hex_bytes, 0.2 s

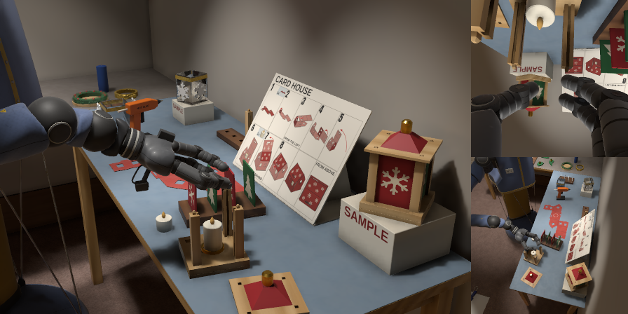R -41 463 991, 86 47 21, -24 0 97, 30, tips 0 -27 177, 15 26 178, -15 25 178. Base. Camera 644, 0 39 92, 100 1 0

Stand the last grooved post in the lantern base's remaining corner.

795A758507DB8157E1CCE800800800800800800800800800800800800
